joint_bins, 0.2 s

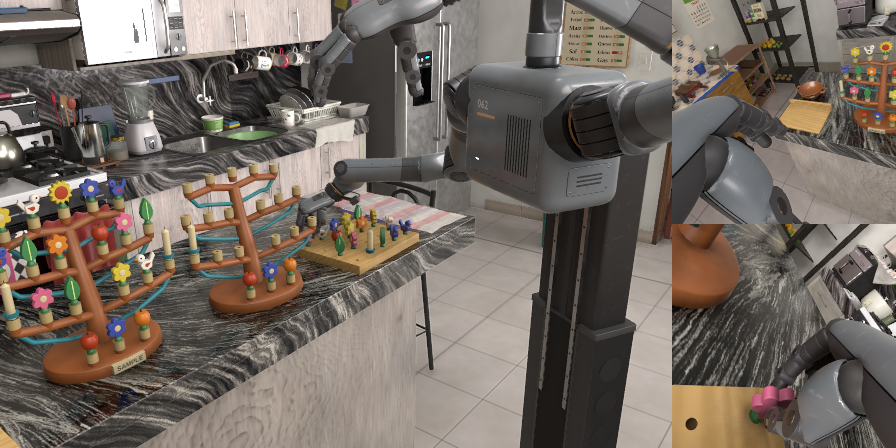R joints -26 35 37 83 73 -43 -49, 301 -704 68, 17 -15 -97, 97 -13 19, 3, tips 17 33 124, 25 62 125, 6 44 75, -13 40 66. L joints 78 100 -40 106 119 -73 27, 531 278 641, -2 -34 -94, -96 26 -7, 96, tips 17 13 122, 29 -106 123, 6 -107 125, -18 -107 121. Torso joints 885. Base. Camera 836 969 743, -33 -88 -35, -93 36 -3

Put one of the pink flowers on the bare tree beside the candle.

128 128 128 127 128 128 128 0 128 127 128 128 128 128 128 128 128 128 128 128 128 127 128 128 128 128 128 255 128 128 128 128 128 128 128 128 128 128 128 128 128 128 128 128
